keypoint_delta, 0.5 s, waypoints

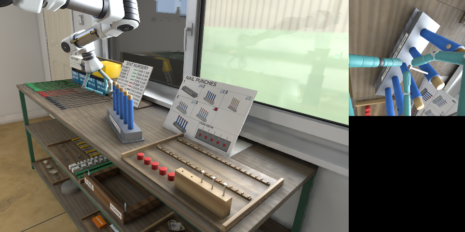R -327 357 1230, 30 94 14, 85 -33 42, 21, tips 0 -17 168, 15 8 167, -15 8 167. Base. Camera 509, 1 34 94, 100 -4 0

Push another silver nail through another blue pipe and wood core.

R472509486536491518537472519t500500500i499500500m500500500 B500500500
